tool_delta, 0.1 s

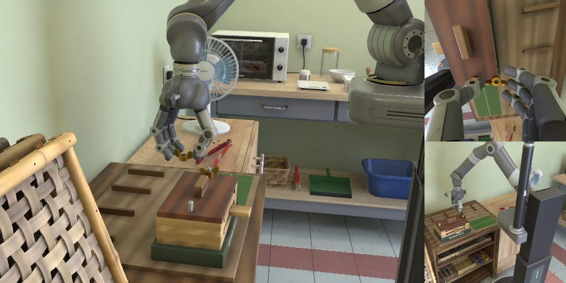R -54 362 1099, 0 100 0, -93 0 37, 44, tips 0 -32 175, 30 27 177, 0 35 178, -30 27 177. Base. Camera 545, 1 30 96, 100 -3 0

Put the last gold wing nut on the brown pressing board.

R537480494500500456486t500507498i500500500m500490498r500500500 B500500500
